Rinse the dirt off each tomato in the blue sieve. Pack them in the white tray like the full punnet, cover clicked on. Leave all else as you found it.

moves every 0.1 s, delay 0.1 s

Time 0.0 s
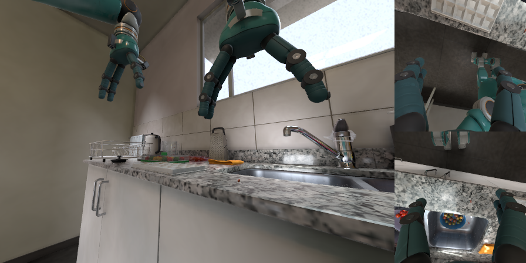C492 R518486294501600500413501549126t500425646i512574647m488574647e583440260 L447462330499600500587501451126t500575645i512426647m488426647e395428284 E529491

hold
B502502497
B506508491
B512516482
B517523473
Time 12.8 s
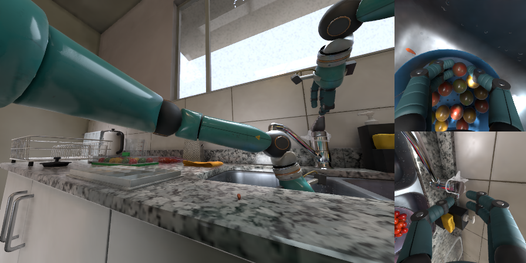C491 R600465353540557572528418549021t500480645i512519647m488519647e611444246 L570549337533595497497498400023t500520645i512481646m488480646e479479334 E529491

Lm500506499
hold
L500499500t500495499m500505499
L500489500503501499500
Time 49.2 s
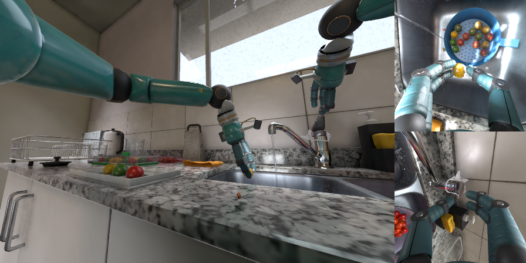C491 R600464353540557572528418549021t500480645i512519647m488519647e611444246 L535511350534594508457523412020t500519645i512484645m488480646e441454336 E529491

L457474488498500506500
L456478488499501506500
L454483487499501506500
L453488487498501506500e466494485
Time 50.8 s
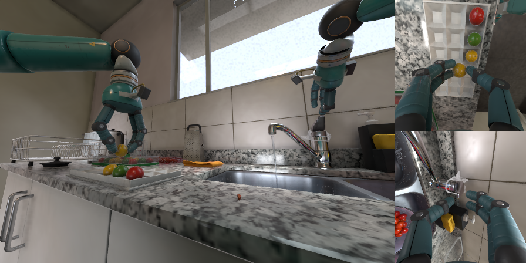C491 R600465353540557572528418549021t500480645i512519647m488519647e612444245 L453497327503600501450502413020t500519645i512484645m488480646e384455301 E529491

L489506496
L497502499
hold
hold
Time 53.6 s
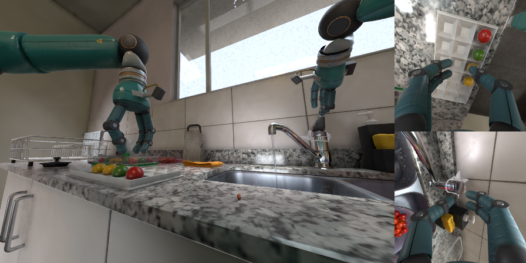C491 R600465353540557572528418549021t500480645i512519647m488519647e611444246 L465497327505600505469507405031t500525645i512477646m488477647e391453309 E529491

L548500502504483495500
L548500502504483495500e539488525
L548500502503483495500e542487522
L548500502504483495500
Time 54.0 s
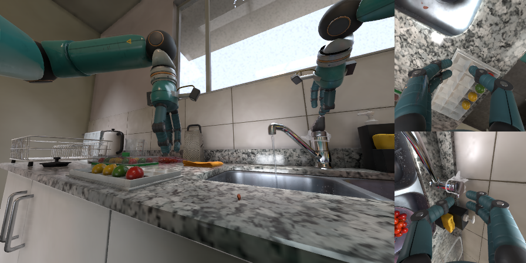C491 R600465353540557572528418549021t500480645i512519647m488519647e611444246 L489497328510599514498514401031t500525645i512477646m488477647e412446324 E529491

L547503502504483495500
L546507502504483495500
L544512502504483495500
L542516501504484495500e544498510
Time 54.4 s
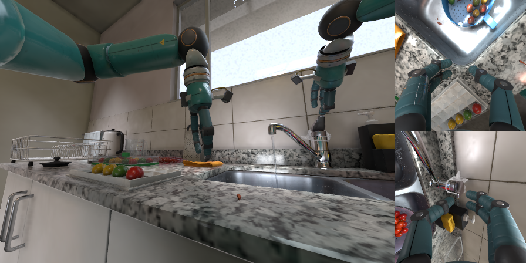C491 R600465353540557572528418549021t500480645i512519647m488519647e611444246 L507498329512597520520518404031t500525645i512477646m488477647e427444329 E529491

L541520501504484495500e544498507
L539524502504483495500
L538528502504483495500
L538530501503484495500
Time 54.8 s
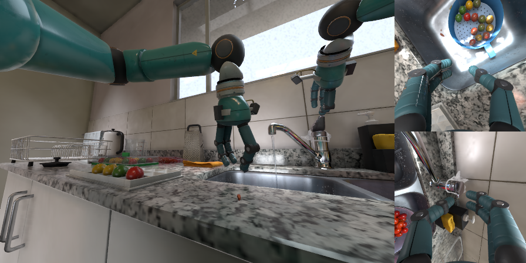C491 R600465353540557572528418549021t500480645i512519647m488519647e611444246 L525506330512595529544521413031t500525645i512477646m488477647e446444333 E529491

L538531501503484495500
L537531501504483495500
L537530501504483495500
L537530502504484495500
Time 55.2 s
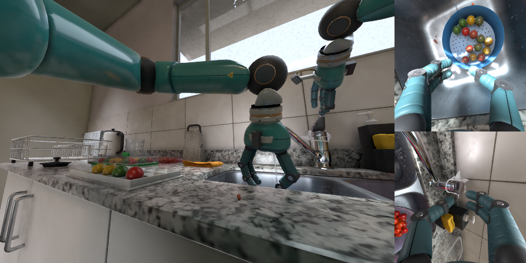C491 R600465353540557572528418549021t500480645i512519647m488519647e611444245 L541519331510593536566521428031t500525645i512477646m488477647e467450334 E529491

L536529502504485495500
L532526501504486495500e539518488
L525520501503489496500e529512489
L516513500502493498500
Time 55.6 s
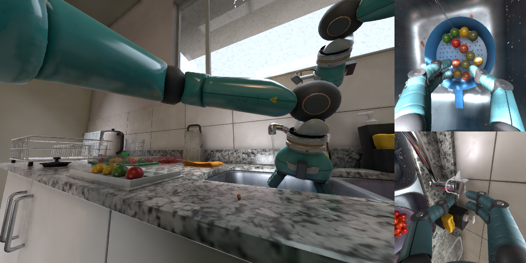C491 R600465353540557572528418549021t500480645i512519647m488519647e611444245 L557533332506590544583520448031t500525645i512477646m488477647e488460328 E529491

L507506500501497499500
hold
hold
hold
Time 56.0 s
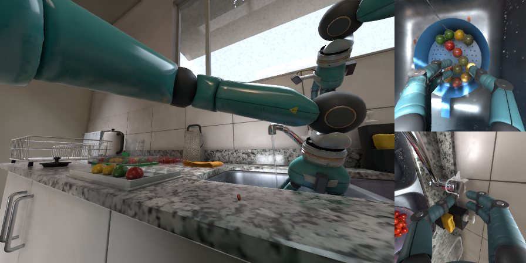C491 R600465353540557572528418549021t500480645i512519647m488519647e611444245 L560535332505589545586519452031t500525645i512477646m488477647e490461327 E529491

L503506507
L505513512
L505519512
L504522509
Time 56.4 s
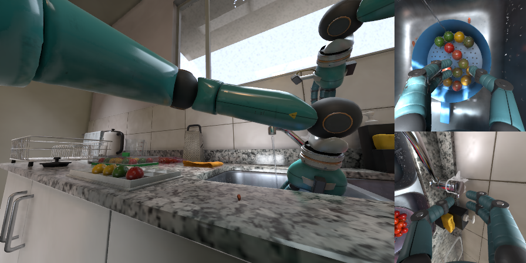C491 R600465353540557572528418549021t500480645i512519647m488519647e611444246 L561538334506589545586519452031t500525645i512477646m488477647e490463327 E529491

L502520504
L501516501
L500513500
L500512500t500497500i500504500m500504500
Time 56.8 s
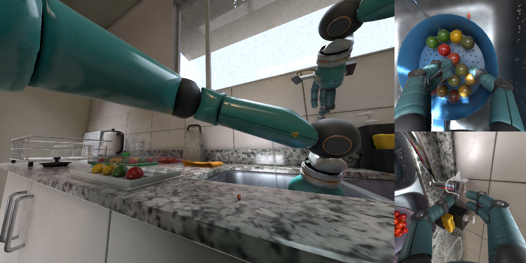C491 R600465353540557572528418549021t500480645i512519647m488519647e611444245 L563547337506589545586519452030t500525645i512477646m488477647e492469327 E529491

L500510499t500496500m500505500
L500507499i500504500m500505500
Lt500496500i500499500m500504500
Lt500499500i500501500m500502499
